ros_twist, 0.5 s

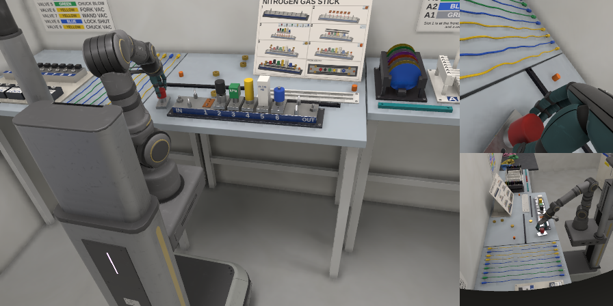R 431 139 905, 0 0 -100, 98 19 0, 39, tips 13 13 105, 18 65 106, 3 64 105. Base. Camera -613 -476 1509, 74 27 -62, 27 -96 -9

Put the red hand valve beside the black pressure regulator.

twist: {linear: {x: 0.000, y: 0.000, z: 0.000}, angular: {x: 0.00, y: 0.00, z: 0.00}}
gripper: {position: 0.016}
thumb: {thumb_x: 0.000, thumb_y: -0.001, thumb_z: -0.002}
index: {index_x: 0.000, index_y: -0.007, index_z: -0.002}
middle: {middle_x: 0.000, middle_y: -0.014, middle_z: 0.000}
cmd_vel: {linear: {x: 0.000, y: 0.000}, angular: {z: 0.000}}
